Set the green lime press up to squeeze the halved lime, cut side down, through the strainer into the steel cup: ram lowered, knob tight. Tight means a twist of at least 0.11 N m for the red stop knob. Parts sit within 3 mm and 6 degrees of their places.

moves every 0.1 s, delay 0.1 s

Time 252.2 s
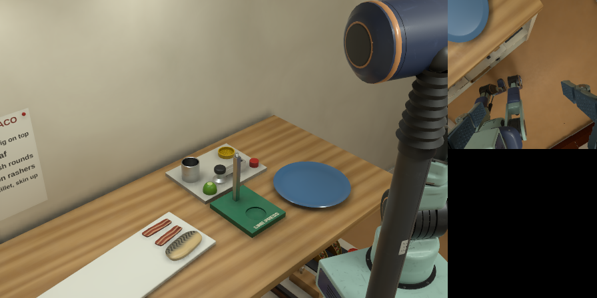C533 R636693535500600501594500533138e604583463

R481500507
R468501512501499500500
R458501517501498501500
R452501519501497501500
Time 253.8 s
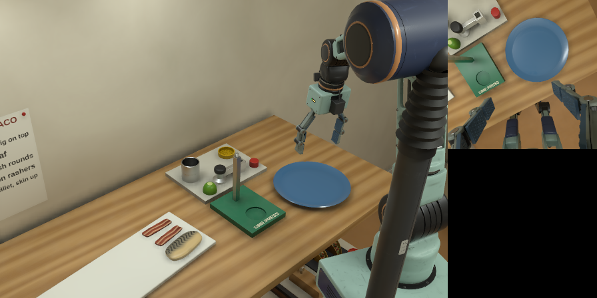C533 R560695565493599509587502549098e588586485

R451504520503496502500
R450505520503495502500
R451505520503496502500
R451506520503496503500
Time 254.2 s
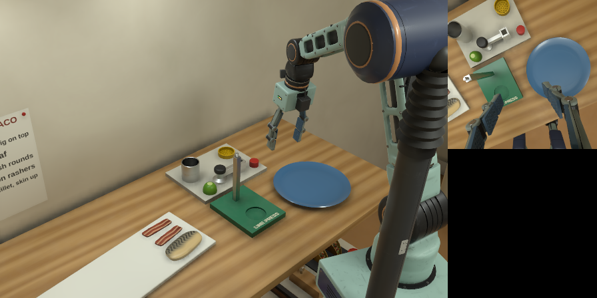C533 R536697574490599512584502555080e579591495

R451507520504496502500
R451508519504496502500
R450509520503496502500
R452511520503496502500
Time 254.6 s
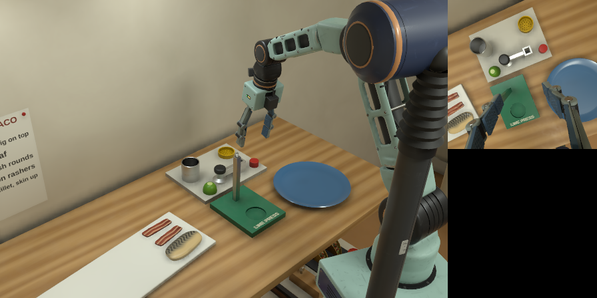C533 R516700581487598515581502559080e568599504

R452513520503496502500
R453515519503497502500
R453517519503497502500
R454521518503497502500
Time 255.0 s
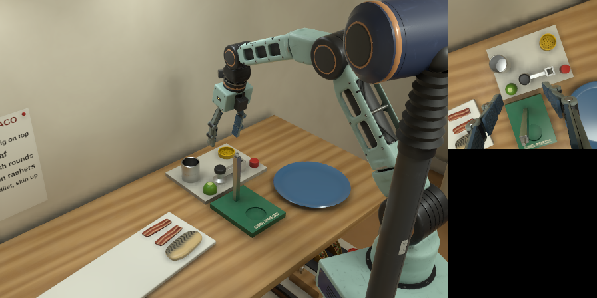C533 R493707591484597517577501564080e556612513

R458526517503497501500
R465533515503497501500
R474536512503498502500
R485531507
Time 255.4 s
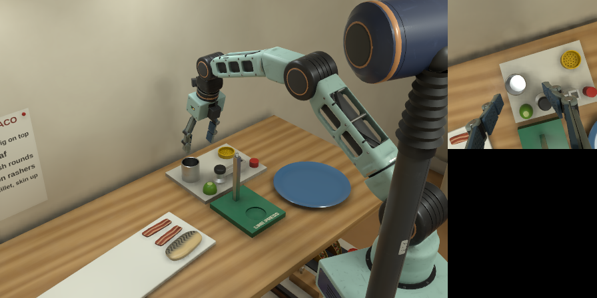C533 R478718596483597519575500567080e546629520

R495521503
R500510502501499501500
R501504501
hold
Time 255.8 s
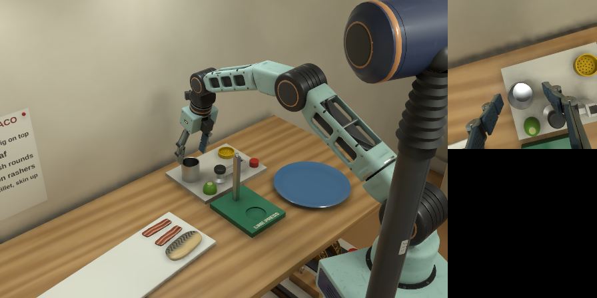C533 R476726598482596520574500567080e544632521

hold
R499499496
R498499493
R498499495501500500500
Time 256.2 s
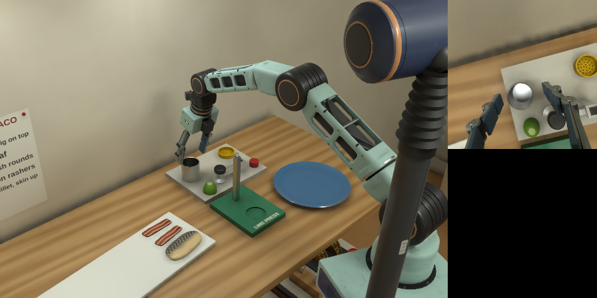C533 R475726597481596521574500568080e544630520

hold
hold
hold
R500506500
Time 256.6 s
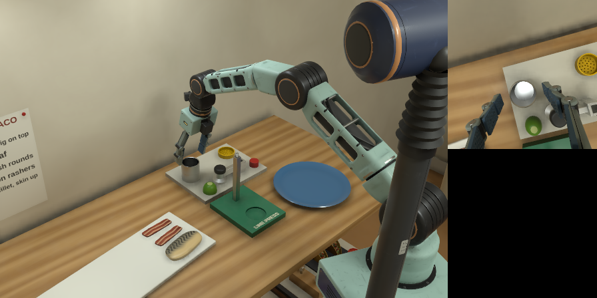C533 R475726596481596521574499567080e544630520

R500512500
R500517499
R500519499
R500518500
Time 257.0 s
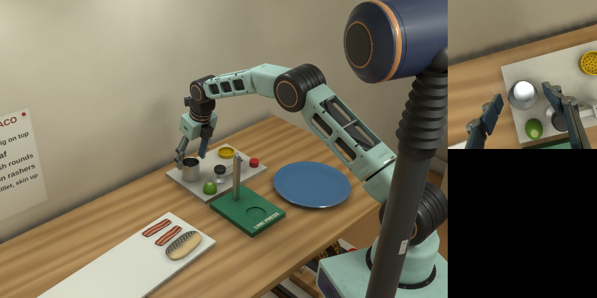C533 R475733596481596521574499567080e543633521

R500513500500500501500
hold
R500502500
hold
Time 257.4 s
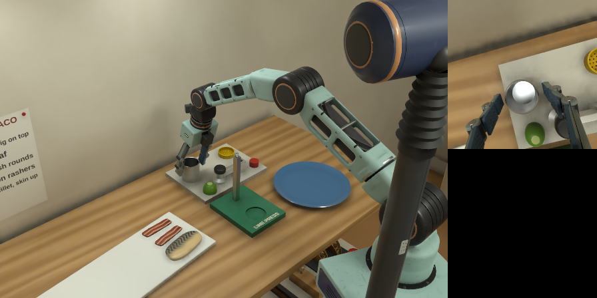C533 R475736596480596521574500567080e543634521

R500500500499500500469
hold
hold
hold
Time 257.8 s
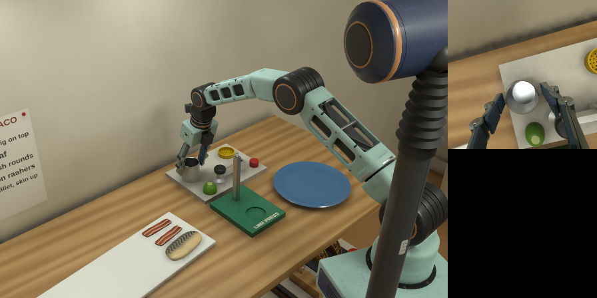C533 R475736596480596521574501567061e543634522

hold
hold
hold
hold
R500491497
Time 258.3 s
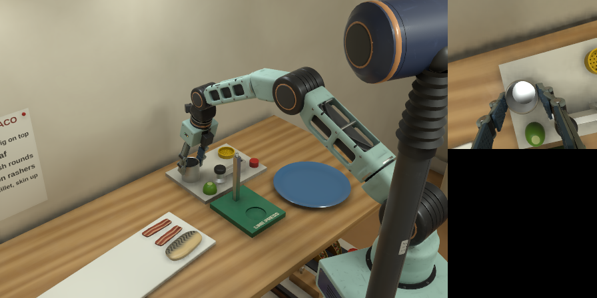C533 R475736596480596520574501567057e543634522

R500482492
R501477476
R503481460
R504487450
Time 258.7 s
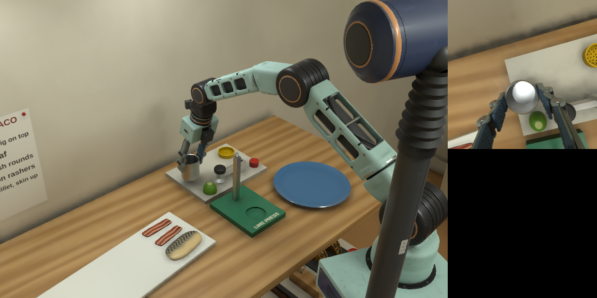C533 R476728586480596521574501567057e545623515

R506493446e502467465
R509498446
R514499448
R526500454
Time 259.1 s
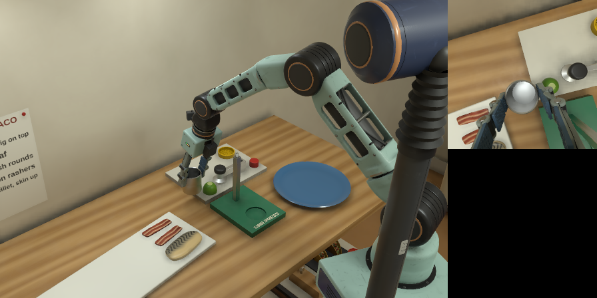C533 R480727562480596521574501567057e548609500

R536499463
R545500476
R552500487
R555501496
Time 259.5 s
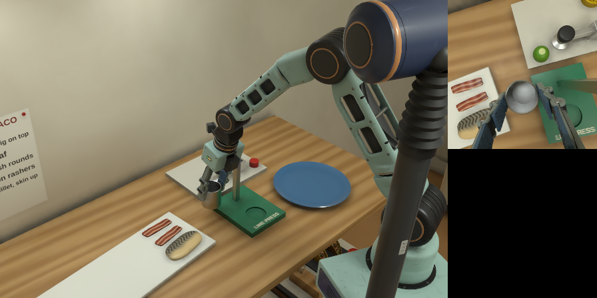C533 R499727551480596521574501567057e559598493

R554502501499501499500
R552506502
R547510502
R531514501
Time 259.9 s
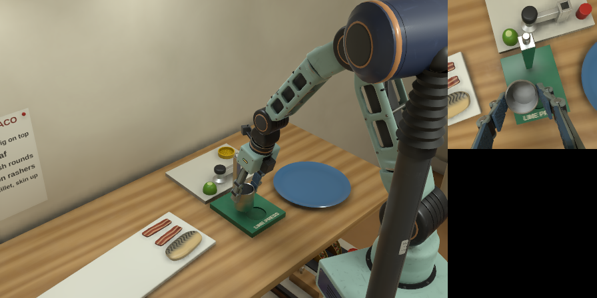C533 R521729552480596521574501567056e570594495

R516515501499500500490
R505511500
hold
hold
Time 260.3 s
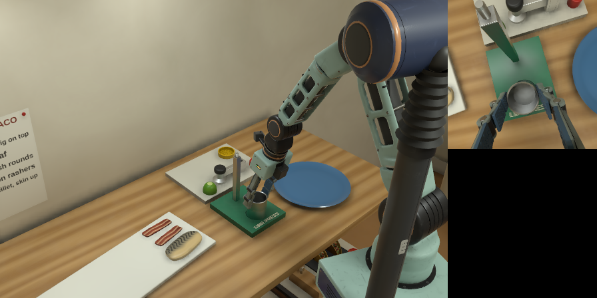C533 R525733552480596520574501567056e571595498

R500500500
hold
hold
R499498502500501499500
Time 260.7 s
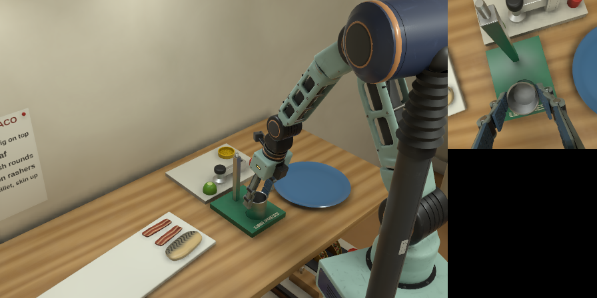C533 R525733552480596520574501567056e571595498

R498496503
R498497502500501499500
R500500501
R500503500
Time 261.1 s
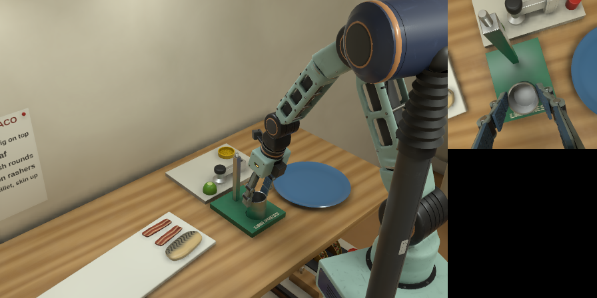C533 R524732553482596520575500566056e570595497

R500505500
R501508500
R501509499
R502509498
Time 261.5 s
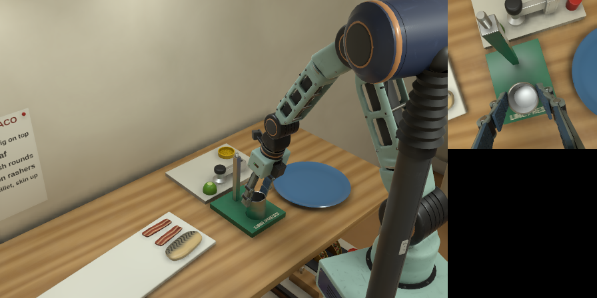C533 R524733553481596521575501566056e570595498

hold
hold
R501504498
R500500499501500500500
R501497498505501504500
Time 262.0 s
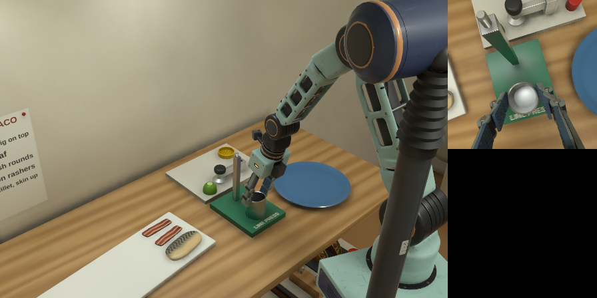C533 R524733553481596521575500566056e570595497

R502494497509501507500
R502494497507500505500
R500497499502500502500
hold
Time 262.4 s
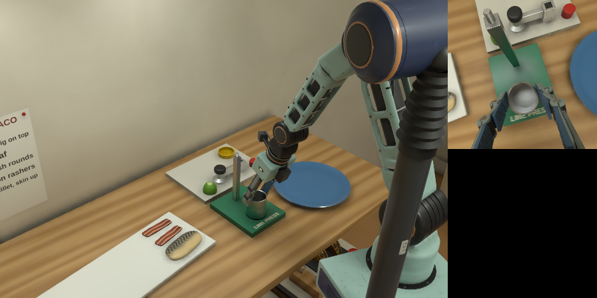C533 R525731552475592530576499565056e573593494

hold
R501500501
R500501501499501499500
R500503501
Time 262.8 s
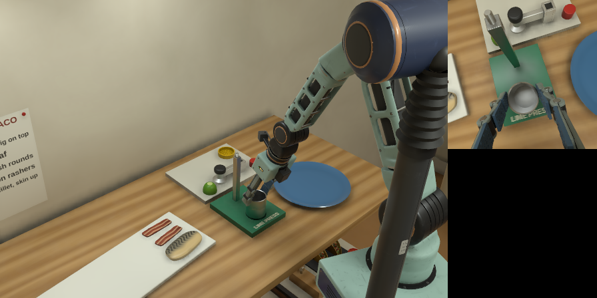C533 R525731553475592530576500565056e572593495

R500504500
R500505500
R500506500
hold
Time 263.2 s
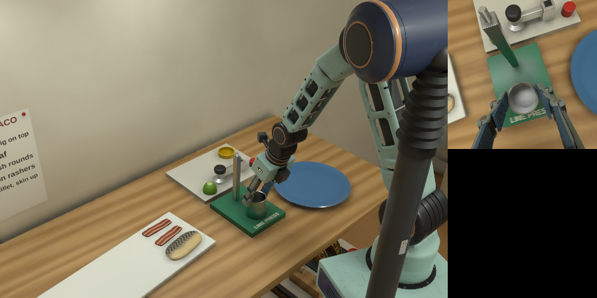C533 R525733553476593529577500564056e571594496

hold
R500502500500500500520
hold
hold
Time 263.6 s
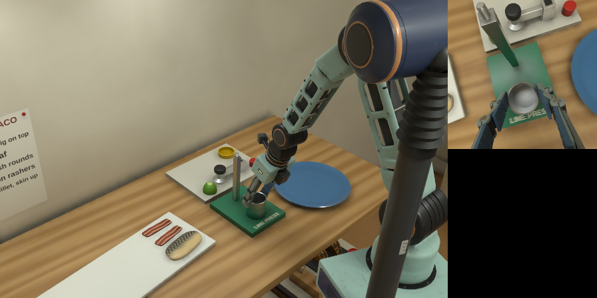C533 R525734553476592529577500564063e571595496

hold
hold
hold
R500491500
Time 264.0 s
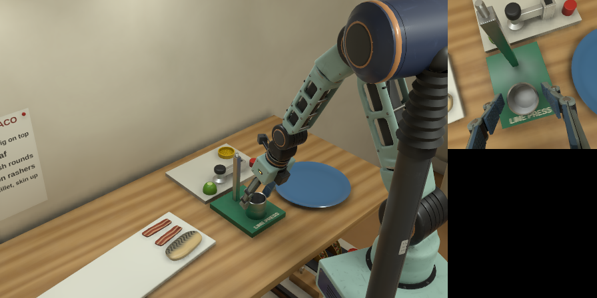C533 R525734553476592529577500564076e571595496

R499482501
R494473507
R487470515
R478475527
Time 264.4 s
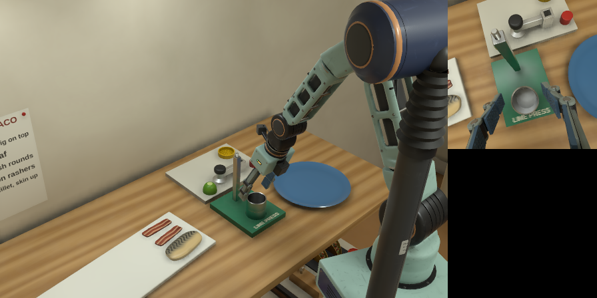C533 R521722557476592529577500564076e574591491

R470484535
R467493538499499499500
R467497539
R470499542
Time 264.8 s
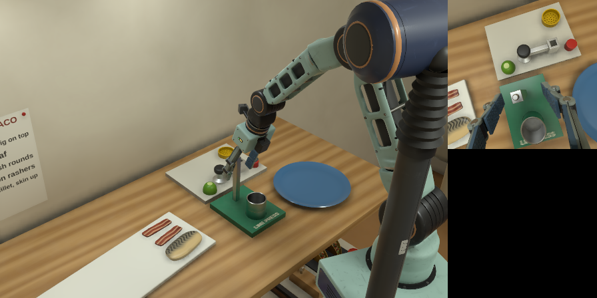C533 R508719572477593528576500565076e567597499

R474500544
R481500547500499501500
R487500549
R494500552501499500500
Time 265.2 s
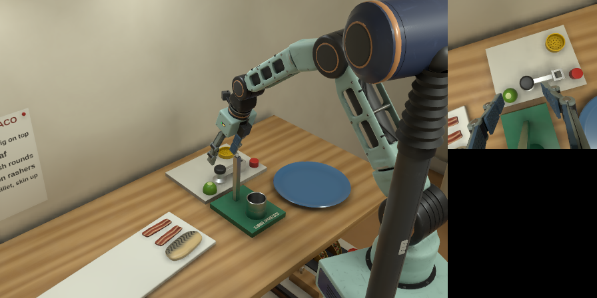C533 R499719592476593527575500566076e561609513

R499500551501499500500
R505501552
R509504550500499501500
R510511548
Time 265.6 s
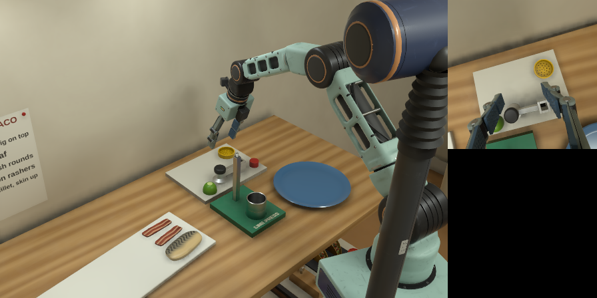C533 R501719614477594526574500567076e561622526

R509520546500500500500
R506531535
R504536522
R502531511
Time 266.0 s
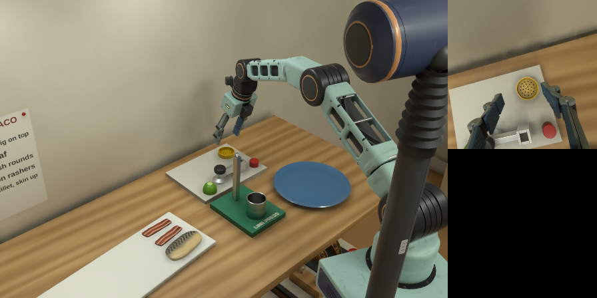C533 R504731629477594525574500567076e560641538

R500521504
R500510501501499500500
R500503500
hold
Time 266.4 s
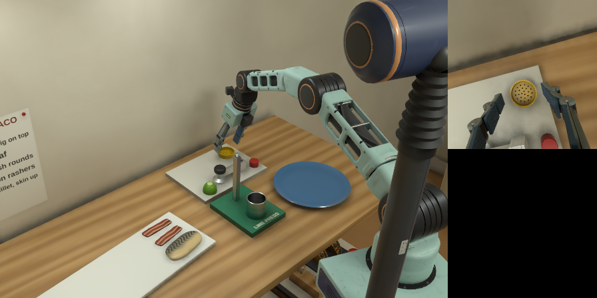C533 R504737630477594526574500568076e560644539

hold
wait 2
R500506500
R500513500
R500516500
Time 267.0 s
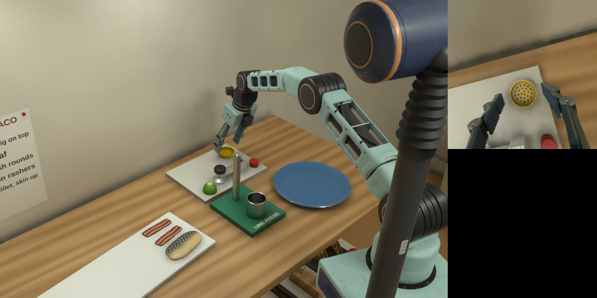C533 R504739630477594526574500568076e560646539

R500513500
R500507500
hold
hold
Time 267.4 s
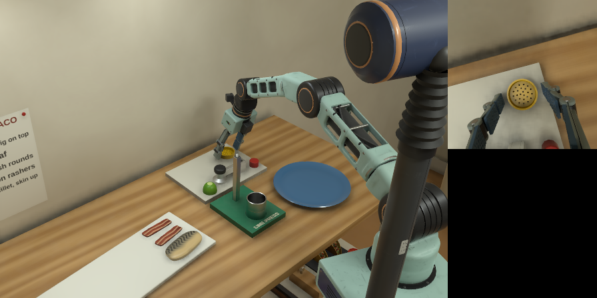C533 R504743630477594526574500568076e560647540

R500500500500500500473
hold
hold
hold
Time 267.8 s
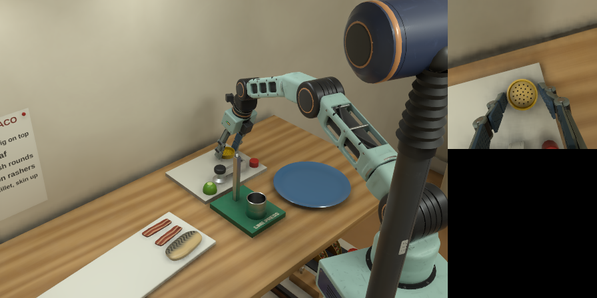C533 R504744630477594526574500568057e560647540

hold
hold
hold
R500500500500500500490
hold
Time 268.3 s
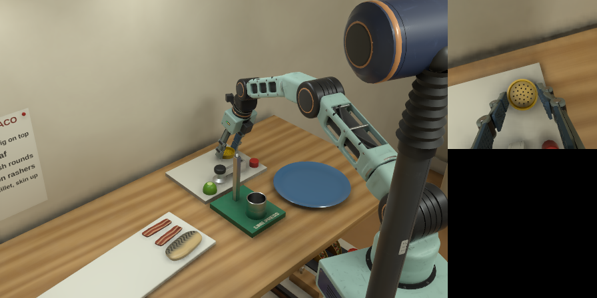C533 R504744630477594526574500568057e560647540

hold
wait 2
R500492500
R501481499
R504468496
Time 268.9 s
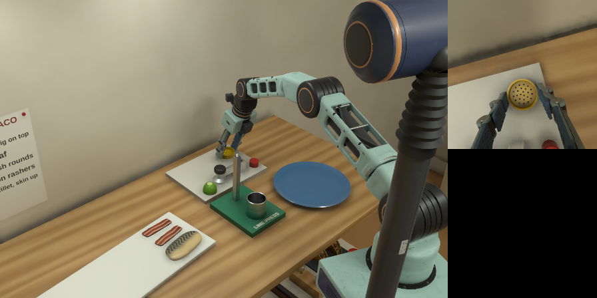C533 R504740630476594526574500568057e560645539

R508462491
R516462482
R523469473
R528480466
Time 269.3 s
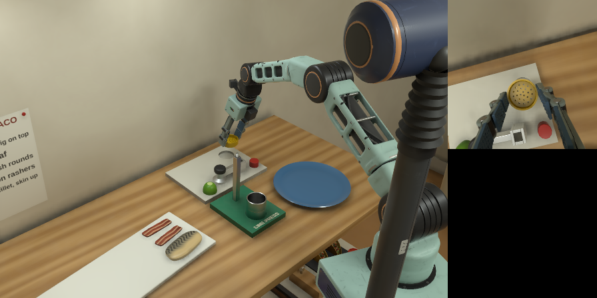C533 R509726625476593527574499568057e566626532

R531489463e517457474
R531496461
R529499459
R525501456
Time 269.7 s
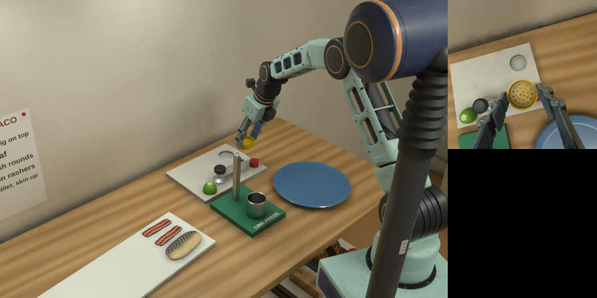C533 R522722608476593527574499568057e574609521

R520500453
R513500451499501499500
R507500450
R501501450
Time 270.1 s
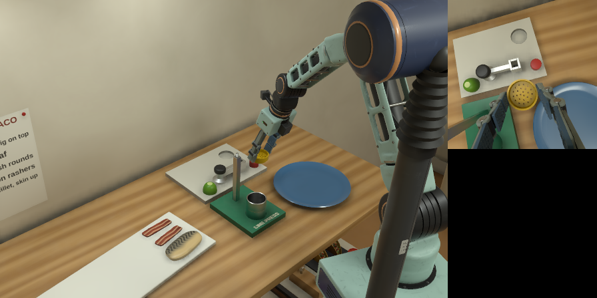C533 R530722585477593527574499567057e578598508

R496500451
R493501451
R491502451
R491503454
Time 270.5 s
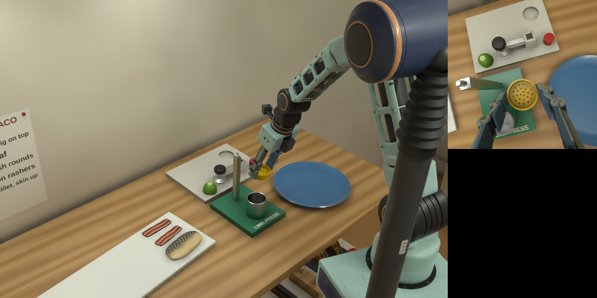C533 R528722566477594527574499567057e578592495

R493505462
R495508476
R497508489
R499506496
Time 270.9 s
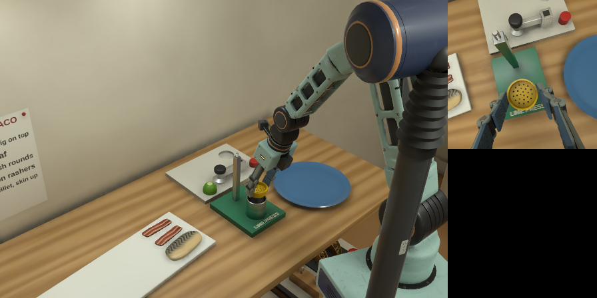C533 R526724552477594527574499567057e575591490

hold
hold
hold
R500501500
R500502500500501500500
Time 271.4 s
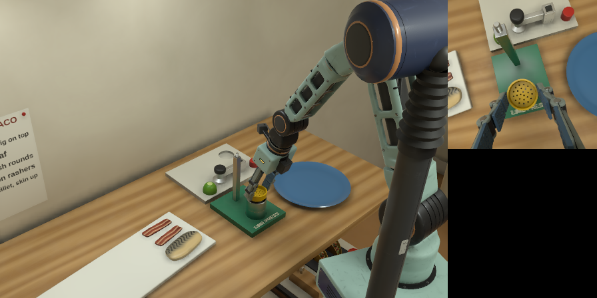C533 R525726551477594526574499567057e575591491

R500504500
R500505500
R500506500
R500506500
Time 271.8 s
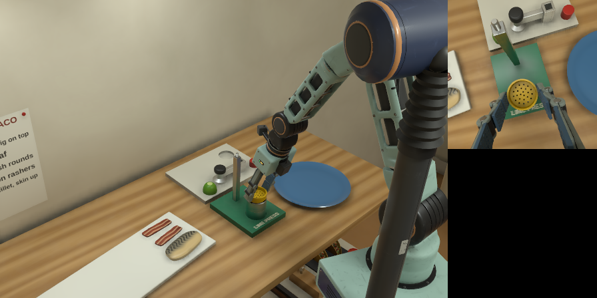C533 R525727551478594526575499566057e574592492

R500504500
hold
hold
R500501500500500500517
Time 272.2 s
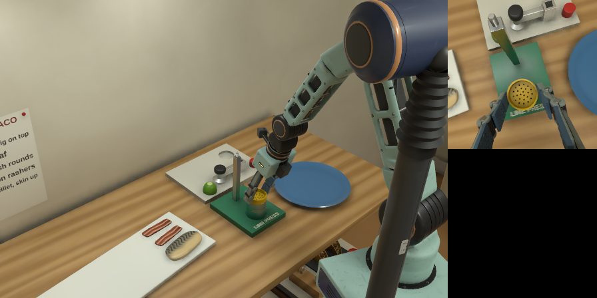C533 R525729551477594526575499566057e574592493

hold
hold
hold
hold
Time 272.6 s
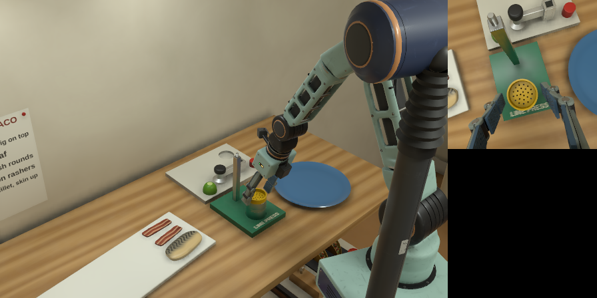C533 R525729551477594526575499566074e573592493

hold
R499491500
R496483499
R484479495499502500500
R471481492497504499500
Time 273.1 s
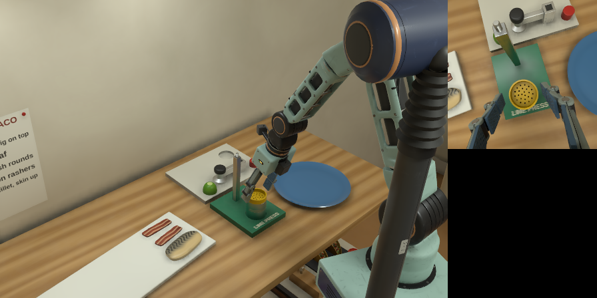C533 R524724551477594526575500566074e574590489

R458486489495506497500
R452493488494507497490
R450497491493508497500
R452499497493509497500
